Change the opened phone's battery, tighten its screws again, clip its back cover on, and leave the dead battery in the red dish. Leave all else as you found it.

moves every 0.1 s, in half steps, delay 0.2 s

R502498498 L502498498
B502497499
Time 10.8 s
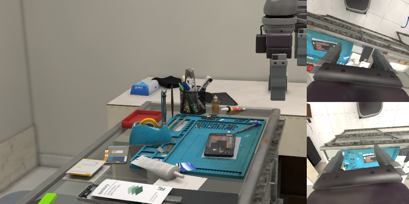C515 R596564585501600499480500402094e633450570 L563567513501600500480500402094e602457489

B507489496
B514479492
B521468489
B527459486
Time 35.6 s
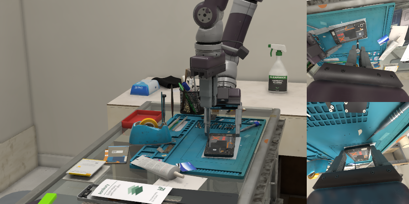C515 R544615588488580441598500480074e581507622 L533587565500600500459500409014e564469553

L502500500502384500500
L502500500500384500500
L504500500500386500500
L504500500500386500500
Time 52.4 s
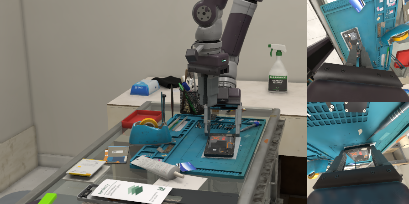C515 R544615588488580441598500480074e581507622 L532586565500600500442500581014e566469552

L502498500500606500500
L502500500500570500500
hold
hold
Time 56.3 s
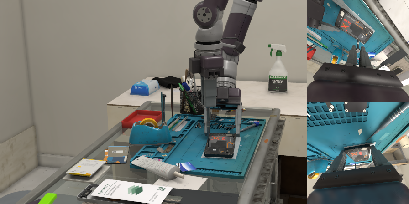C515 R544615588488580441598500480074e581507622 L533587566500600500539499408014e566470553

L502500500500388500500
L500500500500386500500
L500500500500394500500
L502500500500432500500
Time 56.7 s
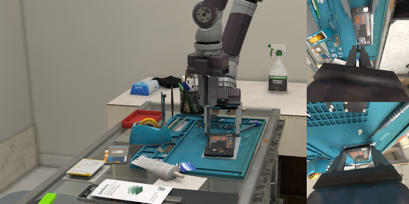C515 R544615588488580441598500480074e581507622 L532587566501600500594499465014e565470553

L504500500500474502500
hold
hold
hold
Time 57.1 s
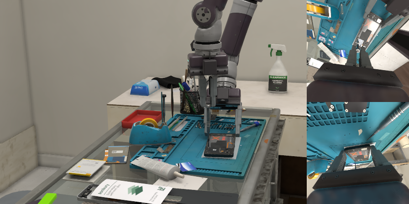C515 R544615588488580441598500480074e581507622 L532587566500600500600500505014e566470553

L502498500
hold
L504498500
L508498499
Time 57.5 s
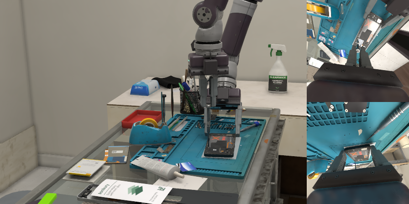C515 R544615588488580441598500480074e581507622 L532587566500600500600500505014e566470553

L510498499
L508496499
L508496499
L506494499
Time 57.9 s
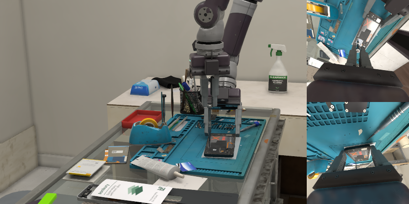C515 R544615588488580441598500480074e581507622 L533587566500600500600500505014e566469553

L506494501
hold
hold
hold
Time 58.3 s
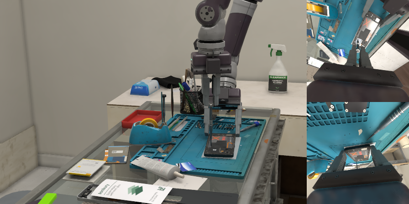C515 R544615588488580441598500480074e581507622 L534586566500600500600500505014e567469553

L502494498500548500500
L502492496500598500500
L502492496500618500500
L500496496500618500500
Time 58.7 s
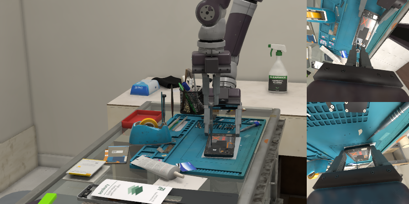C515 R544615588488580441598500480074e581507622 L534585565500600500596500471014e567468552

L499496494500620500500
L499498492500620500500
L499498490500620500500
L497498488498620500500
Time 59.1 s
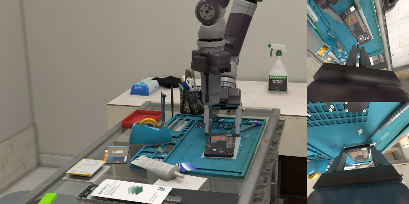C515 R544615588488580441598500480074e581507622 L534585564500600501540500408014e567468551

L497496488498620502500
L497498490500620502500
L497498490500620500500
L495498489500622500500
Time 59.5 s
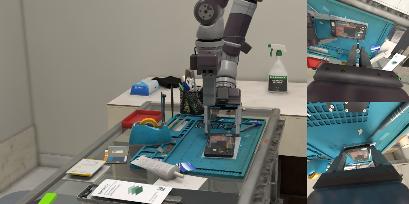C515 R544615588488580441598500480074e581507622 L533585562500600500457500410014e567468550

L495500491500622500500
L497500492498622502500
L499500494498620502500
L500500498500620500500
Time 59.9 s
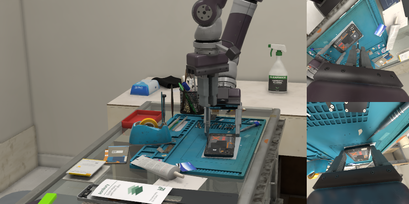C515 R544615588488580441598500480074e581507622 L531585560500600500403500476014e566468549

L500500500500620500500
L500498500500620502500
L500498500500620502500
L502498502500620500500
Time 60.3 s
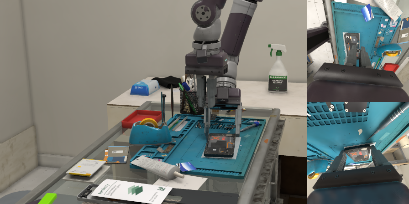C515 R544615588488580441598500480074e581507622 L531585559500600500419500559014e565469549

L502498502500620500500
L502498502500612500500
L502500502500572500500
L502502502500526500500
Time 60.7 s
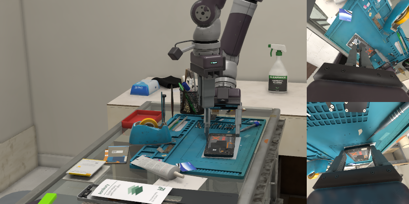C515 R544615588488580441598500480074e581507622 L530585560500600500492500600014e565469549

hold
hold
hold
L502504500500502500500
L502510500
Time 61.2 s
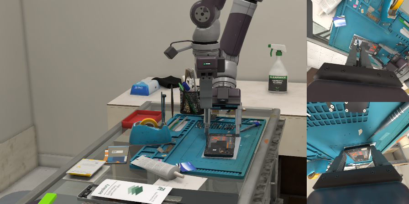C515 R544615588488580441598500480074e581507622 L530586560500600500503500600014e565469549

L502510500
L502506500
hold
hold
